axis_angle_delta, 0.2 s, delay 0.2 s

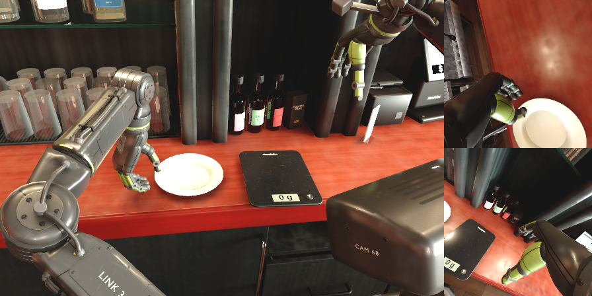R 470 -97 1367, 0 0 -100, 100 0 0, 96, tips 15 -12 123, 21 106 124, 4 106 125, -13 107 122, -28 104 102. L 488 322 1149, 18 -51 -84, 29 -79 54, 26, tips 15 -26 125, 21 -68 126, 4 -67 125, -12 -68 122, -27 -70 109. Camera -146 256 1628, 83 -13 -55, -14 -99 3

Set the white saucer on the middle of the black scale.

right rotation: 0.65 -0.76 0.03 0.1
left position: 0.1 -0.1 -0.2; thumb: 0.0 0.0 0.0; index: 0.0 0.0 0.0; middle: 0.0 0.0 0.0; ring: 0.0 0.0 0.0; little: 0.0 0.0 0.0
